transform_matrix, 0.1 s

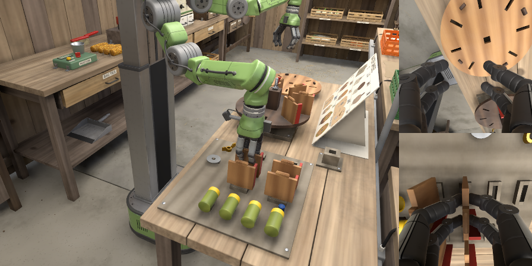R 493 -368 886, 0 0 -100, 0 100 0, 1, tips 18 -8 145, 18 9 145, -18 9 146, -18 -9 145. L 401 443 1027, -5 -13 -99, 94 -35 0, 50, tips 18 33 147, 18 -33 147, -18 -33 147, -18 33 147. Base. Camera 680 -1100 1414, -37 77 -52, 90 44 1
right matrix: -1.000 0.001 0.000 0.493 0.001 1.000 0.001 -0.368 0.000 0.001 -1.000 0.886; gripper: 0.001; thumb: 0.018 -0.008 0.145; index: 0.018 0.009 0.145; middle: -0.018 0.009 0.146; ring: -0.018 -0.009 0.145
left matrix: 0.341 0.939 -0.050 0.401 0.930 -0.345 -0.127 0.443 -0.137 -0.003 -0.991 1.027; gripper: 0.050; thumb: 0.018 0.033 0.147; index: 0.018 -0.033 0.147; middle: -0.018 -0.033 0.147; ring: -0.018 0.033 0.147
base: 0.000 0.000 0.000

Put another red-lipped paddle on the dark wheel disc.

right matrix: -1.000 0.001 0.000 0.493 0.001 1.000 0.001 -0.368 0.000 0.001 -1.000 0.888; gripper: 0.000; index: 0.018 0.009 0.146
left matrix: 0.341 0.939 -0.051 0.401 0.930 -0.345 -0.129 0.442 -0.138 -0.003 -0.990 1.027
